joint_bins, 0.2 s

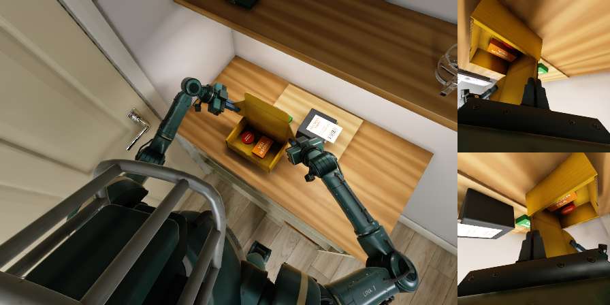R joints 47 43 -64 105 53 -47 8, 520 -81 134, 48 54 -69, -75 66 -1, 2. L joints 33 22 -12 81 65 -84 -55, 565 171 140, 27 -66 -70, 93 37 1, 2. Torso joints 479. Base. Camera 157 -123 953, 26 27 -93, 45 -88 -13

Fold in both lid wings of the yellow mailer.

116 119 134 143 76 106 184 0 108 127 132 158 106 145 167 1 128 128 128 128
